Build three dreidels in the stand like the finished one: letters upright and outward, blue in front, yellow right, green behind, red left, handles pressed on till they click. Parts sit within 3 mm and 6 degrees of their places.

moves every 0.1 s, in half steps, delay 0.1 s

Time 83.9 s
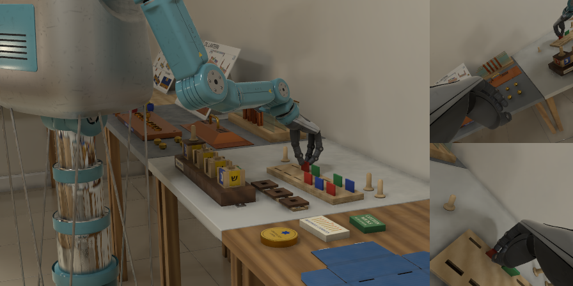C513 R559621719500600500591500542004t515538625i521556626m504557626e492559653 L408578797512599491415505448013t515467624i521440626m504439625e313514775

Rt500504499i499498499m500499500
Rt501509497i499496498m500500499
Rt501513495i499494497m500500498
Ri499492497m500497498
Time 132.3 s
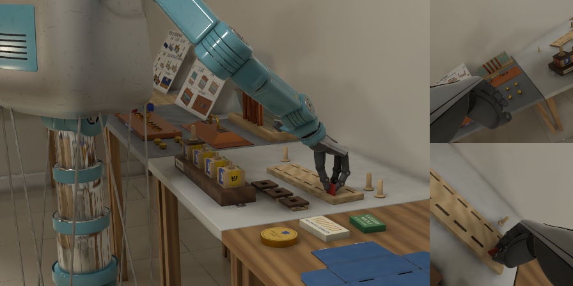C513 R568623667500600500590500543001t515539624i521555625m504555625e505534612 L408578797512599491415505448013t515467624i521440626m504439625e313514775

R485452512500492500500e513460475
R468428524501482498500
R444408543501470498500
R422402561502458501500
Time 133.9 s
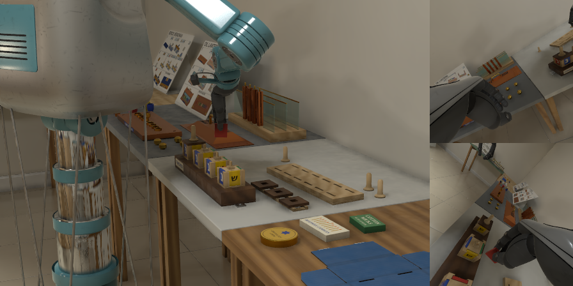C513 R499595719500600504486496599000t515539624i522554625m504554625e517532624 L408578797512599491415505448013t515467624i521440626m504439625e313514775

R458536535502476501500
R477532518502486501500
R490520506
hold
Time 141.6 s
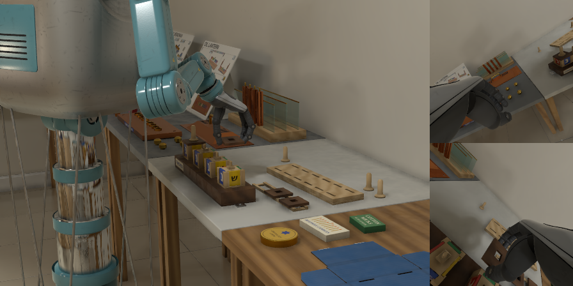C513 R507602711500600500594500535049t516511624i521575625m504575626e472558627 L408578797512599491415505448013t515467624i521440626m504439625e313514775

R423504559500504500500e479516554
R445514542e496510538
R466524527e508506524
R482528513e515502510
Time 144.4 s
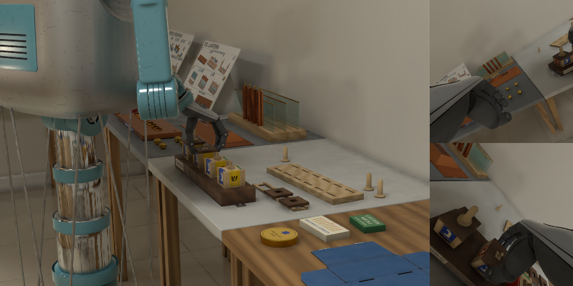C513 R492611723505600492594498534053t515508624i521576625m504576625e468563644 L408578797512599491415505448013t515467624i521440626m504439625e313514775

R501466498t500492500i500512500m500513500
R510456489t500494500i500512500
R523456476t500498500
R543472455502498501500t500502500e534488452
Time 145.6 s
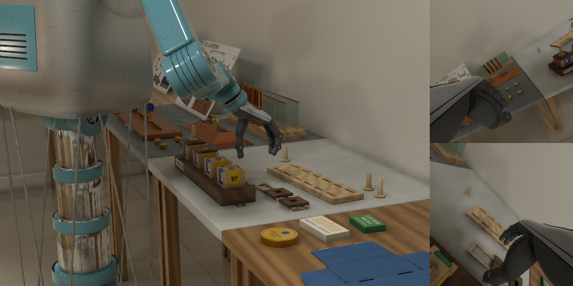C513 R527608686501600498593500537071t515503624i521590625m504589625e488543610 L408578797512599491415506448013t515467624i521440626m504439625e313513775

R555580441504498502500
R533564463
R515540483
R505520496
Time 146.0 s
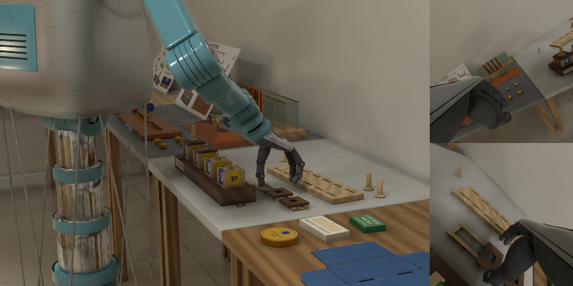C513 R537622675499600500592501538071t515503624i521590625m504589625e490539606 L408578797512599491415505448013t515467624i521440626m504439625e313514775

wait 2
R500500500
hold
R500506500t500506500i500495500m500495500
R500518500500502500500
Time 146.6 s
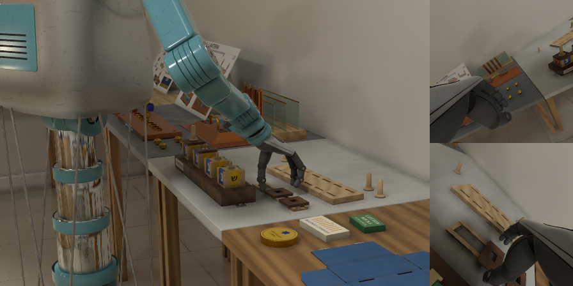C513 R538624675500600500592500538071t515503624i521590625m504589625e489540607 L408578797512599491415505448013t515467624i521440626m504439625e313514775

R499524502t500506500m500495500
R499522502t500505500i500495500m500495500
R499514502t500505500i500495500m500495500
R498508499i500495500m500495500
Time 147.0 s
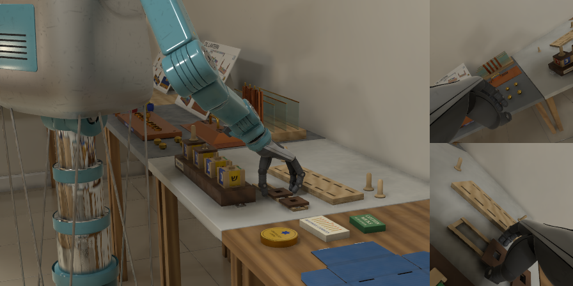C513 R538628675500600500593500537059t515510624i521584625m504584625e488542609 L408578797512599491415505448013t515467624i521440626m504439625e313514775

R500502500t500504500i500495500m500495500
Rt500504500i500495500m500495500
Rt499500500i500499500m500499500
Rt500505500i500498500m500499500
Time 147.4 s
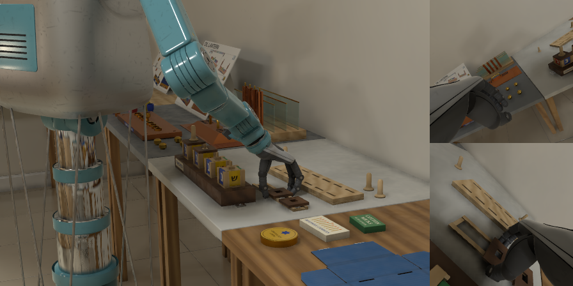C513 R537629675500600500593500537052t515512624i521579626m504579626e488543609 L408578797512599491415505448013t515467624i521440626m504439625e313514775

Rt500511499i500495499m500498499
Rt501515499i500492499m500496499
R500494500
R500484500t501514498i500491499m500494499
R498466499e513480484
R494446499e515468474
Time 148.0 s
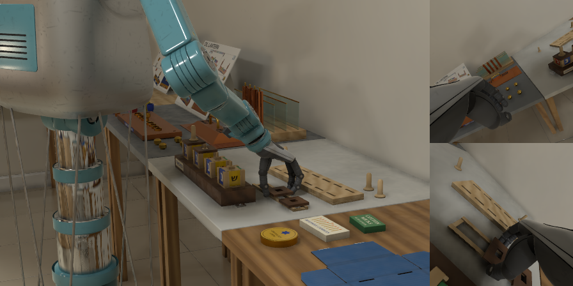C513 R537627675500600500593500537049t515514625i521578625m504579625e488542609 L408578797512599491415505448013t515467624i521440626m504439625e313514775

R482428500e510462467
R462414501500502500500e499460463
R436416501500504500500e482466464
R414432501500504500500
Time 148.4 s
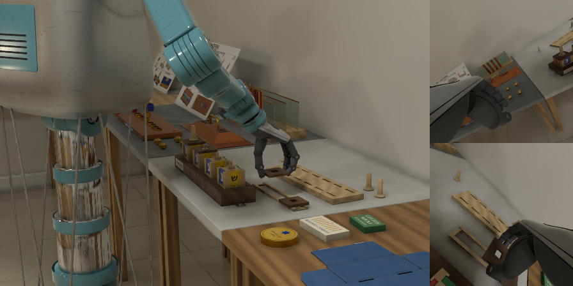C513 R533613675500600500593500537049t515514624i521578625m504579625e489535602 L408578797512599491415505448013t515467624i521440626m504439625e313514775

R406456499500504500500
R412478500500504500500
R428500499
R450518501500502500500
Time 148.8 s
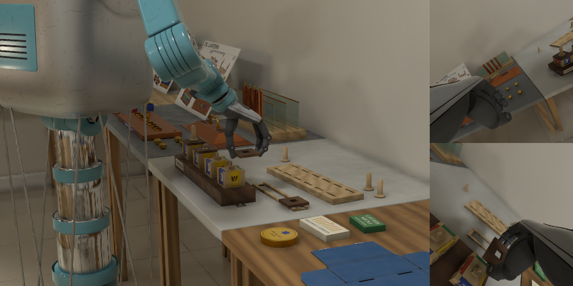C513 R515603675500600500594500534049t515514624i521578625m504579625e479533597 L408578797512599491415505448013t515467624i521440626m504439625e313514775

R470528501
R488530501
R498522499e502506505
R500510500
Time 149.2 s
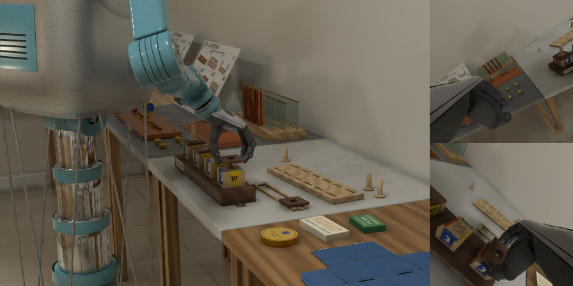C513 R508607675501600500594499533049t515514624i521578625m504579625e472536598 L408578797512599491415505448013t515467624i521440626m504439625e313514775

hold
hold
hold
R500504500
R500508500497500501500
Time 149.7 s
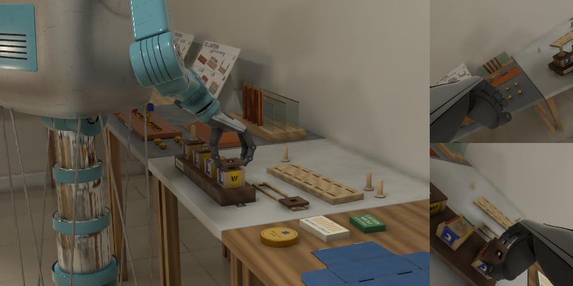C513 R508609675500600500594500533049t515514624i521578625m504579625e473536598 L408578797512599491415505448013t515467624i521440626m504439625e313514775

R499510502
R500510500
R500510500
R500508500
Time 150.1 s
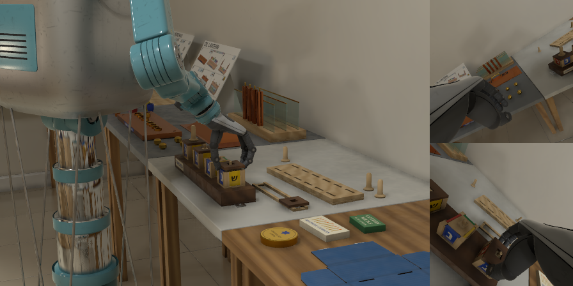C513 R508610675500600499594500533049t515514624i521578625m504579625e472537599 L408578797512599491415505448013t515467624i521440626m504439625e313514775

hold
R500502500
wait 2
Rt501507500i500496500m500497500
R500500500500502500500t500499500i500499500m500499500
Ri500501500m500501500
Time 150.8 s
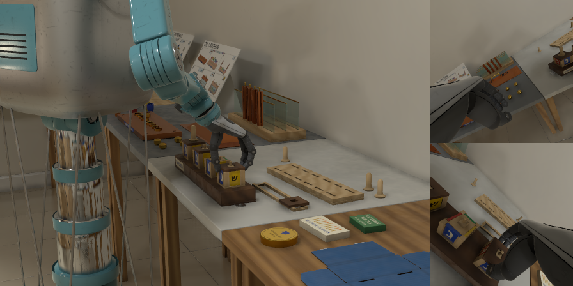C513 R508612675500600499594500533049t515514624i521578625m504579625e472538599 L408578797512599491415505448013t515467624i521440626m504439625e313514775

Rt500499500i500502500m500502500
R500500500t500499500i500503500m500503500
R500496500t500498500i500503500m500503500
R500484500t500492500i500508500m500508500
R503470499t500492500i500508500m500508500
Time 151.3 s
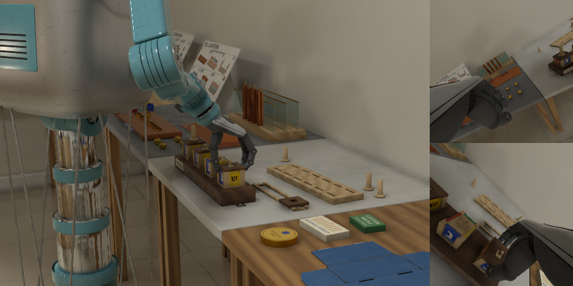C513 R508611675500600499595500533055t515511624i521581625m504582626e472538600 L408578797512599491415505448013t515467624i521440626m504439625e313514775

R509458496
R521454490
R540470480500498500500e540462478
R561492468500496500500e551456479
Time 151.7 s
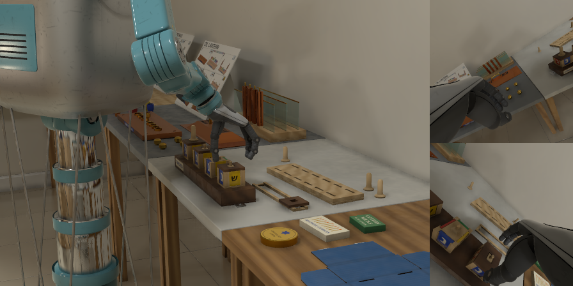C513 R510603674500600499595500533070t515504624i521589626m504589626e474534597 L408578797512599491415505448013t515467624i521440626m504439625e313514775

R584512458500496500500e553452480
R597524451502496501500e555454490
R601546448500496500500e549472500
R596566453501496498500e540496514
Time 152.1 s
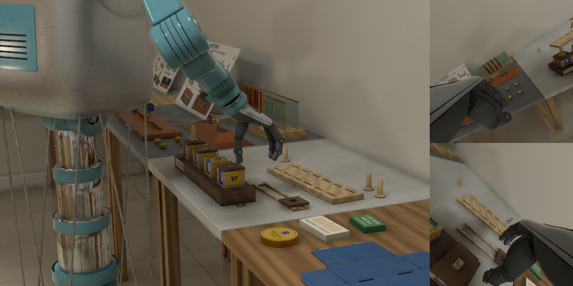C513 R526605666500600500594501535071t515504624i521589625m504589626e486524594 L408578797512599491415505448013t515467624i521440626m504439625e313513775

R578574461
R558572471500498500500
R531556482500498500500
R515534492
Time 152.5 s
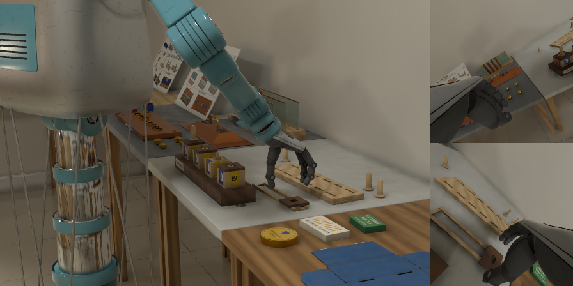C513 R543619658500600500593500538071t515503624i521589625m504589626e493527598 L408578797512599491415505448013t515467624i521440626m504439625e313514775

R504516497
hold
hold
R500500500
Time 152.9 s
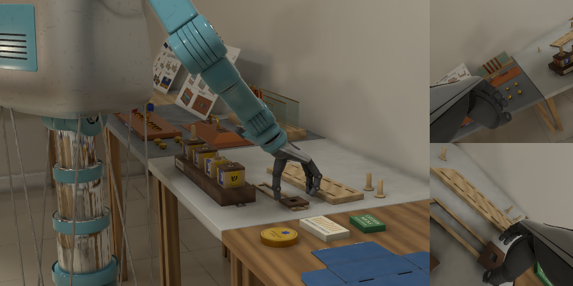C513 R545624657500600500592500538071t515503624i521589625m504589626e492529600 L408578797512599491415505448013t515467624i521440626m504439625e313514775

hold
R500506500t500505500i500495500m500495500
R500518500
R498524499t500505500m500495500
R498522499t500504500i500495500m500495500
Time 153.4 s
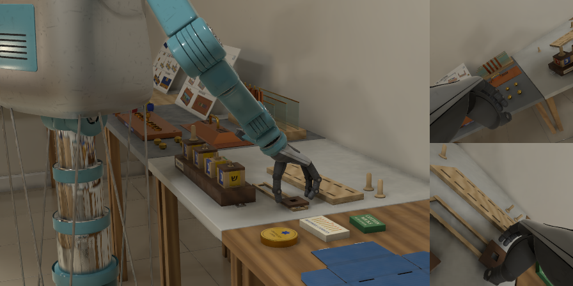C513 R545626657500600500592500538063t515507624i521585625m504585626e492531600 L408578797512599491415505448013t515467624i521440626m504439625e313514775

R500516500t500504500i500495500m500495500
Rt500504500i500495500m500495500
Rt500504500i500495500m500494500
Rt500504500i500495500m500494500
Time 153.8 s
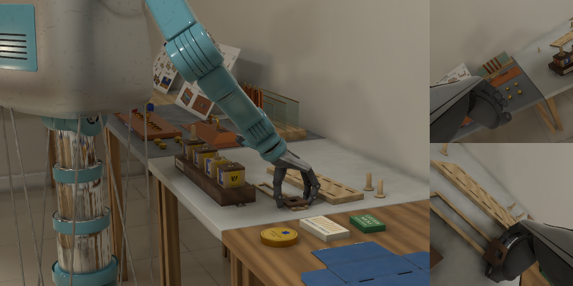C513 R545629657500600500592500538053t516511624i521580626m504580626e491533602 L408578797512599491415505448013t515467624i521440626m504439625e313514775

Rt500499500i500495500m500498500
Rt500503500i500499500
Rt500509499i500497499m500498499
Rt500515499i500494499m500496499
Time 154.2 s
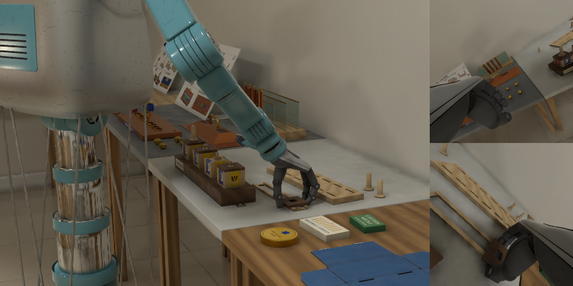C513 R545629657500600500592500538052t515511625i521577626m504578626e491533602 L408578797512599491415505448013t515467624i521440626m504439625e313514775

R499494502i499493499
R495482504t501515499i499491499m500494499
R484460514
R469434529500502500500t501514498
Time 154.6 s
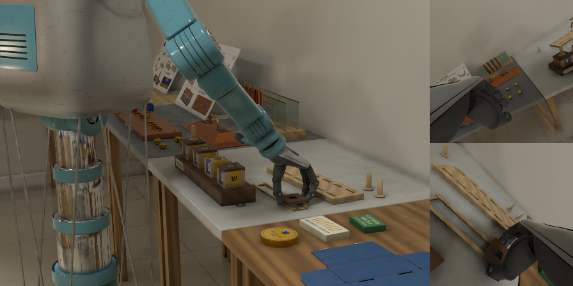C513 R544626657500600500592500538049t515513625i521577625m504578626e491533601 L408578797512599491415505448013t515467624i521440626m504439625e313514775

R449416548i500491499e498470477
R430408567500502500500e494484486
R416420581500502500500e484512501
R406442587500504500500e470546523
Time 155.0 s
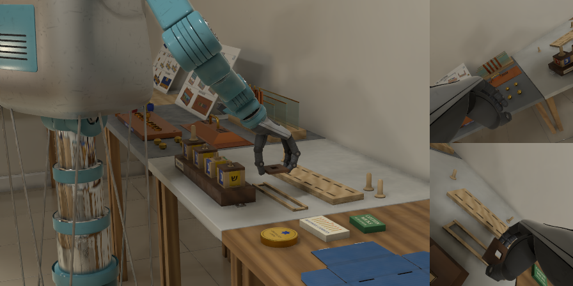C513 R532609669500600500593500537049t515513624i521577625m504577626e490527597 L408578797512599491415505448013t515467624i521440626m504439625e313514775

R404466590e462572543
R403484592500502500500e452586559
R409496586499502502500e446584567
R421498576499502502500e448568566
